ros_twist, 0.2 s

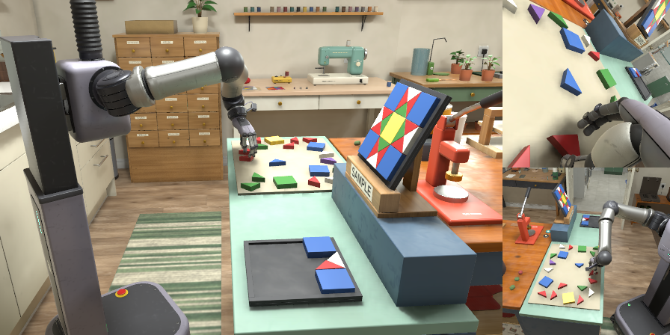R 453 -165 839, 0 0 -100, -15 -99 0, 35, tips 13 15 105, 20 63 106, 6 63 105, -8 34 55. Base. Camera -278 -1200 1269, 54 76 -36, 81 -58 0

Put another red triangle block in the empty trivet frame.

twist: {linear: {x: -0.002, y: 0.000, z: -0.048}, angular: {x: 0.00, y: 0.00, z: 0.00}}
gripper: {position: 0.027}
thumb: {thumb_x: -0.001, thumb_y: 0.027, thumb_z: 0.000}
index: {index_x: 0.000, index_y: -0.025, index_z: 0.000}
middle: {middle_x: 0.000, middle_y: -0.027, middle_z: 0.000}
ring: {ring_x: 0.000, ring_y: 0.000, ring_z: 0.000}
cmd_vel: {linear: {x: 0.000, y: 0.000}, angular: {z: 0.00}}
